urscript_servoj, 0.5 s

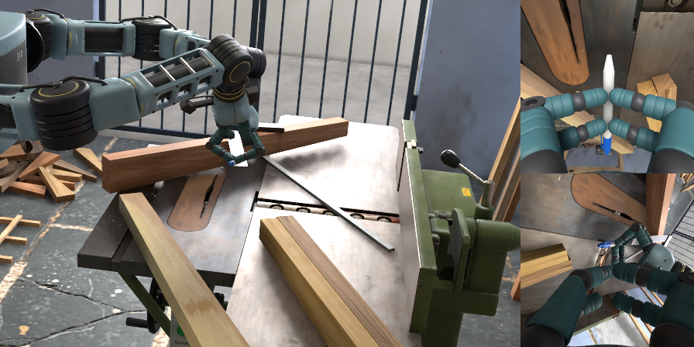R joints 98 23 -84 69 -62 75 114, 557 10 229, 0 57 -82, -38 76 53, 0, tips 1 1 132, 19 13 106, -19 13 106, -19 -13 106. L joints 86 35 -82 78 -80 81 42, 554 112 114, 0 -34 -94, 100 0 -1, 0, tips 19 9 107, 19 -7 107, -19 -8 107, -19 9 108. Torso joints 626. Camera 744 -1552 818, -7 92 -39, 99 11 8
servoj([1.7082, 0.3993, -1.4696, 1.2089, -1.0878, 1.3098, 1.9822]) # right
rq_move(255) # right
set_thumb([0.001, 0.001, 0.132]) # right
set_index([0.019, 0.013, 0.106]) # right
set_middle([-0.019, 0.013, 0.106]) # right
set_ring([-0.019, -0.013, 0.106]) # right
servoj([1.4991, 0.6174, -1.4334, 1.3700, -1.3876, 1.4152, 0.7394]) # left
rq_move(255) # left
set_thumb([0.019, 0.009, 0.107]) # left
set_index([0.019, -0.007, 0.107]) # left
set_middle([-0.019, -0.008, 0.107]) # left
set_ring([-0.019, 0.009, 0.108]) # left
set_torso([0.626])

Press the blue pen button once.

servoj([1.7082, 0.4003, -1.4695, 1.2107, -1.0880, 1.3091, 1.9828]) # right
set_thumb([0.001, 0.000, 0.132]) # right
servoj([1.4539, 0.4198, -1.6301, 1.2545, -1.6254, 1.4176, 0.8439]) # left
set_thumb([0.019, -0.002, 0.097]) # left
set_index([0.019, 0.009, 0.091]) # left
set_middle([-0.019, 0.008, 0.092]) # left
set_ring([-0.019, -0.008, 0.090]) # left
